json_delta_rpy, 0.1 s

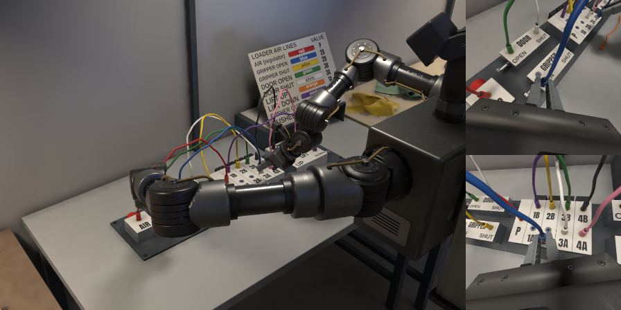R 589 56 116, 67 24 -71, 34 -94 0, 12. L 587 389 115, 35 -61 -71, -87 -50 0, 12. Base. Camera -410 987 1002, 66 -53 -53, -63 -78 0

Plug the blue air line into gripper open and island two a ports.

{"right": {"position": {"x": 8.6, "y": 0.1, "z": -4.5}, "grip": 0.00}, "left": {"position": {"x": 5.3, "y": -5.8, "z": -4.4}, "grip": 0.00}}
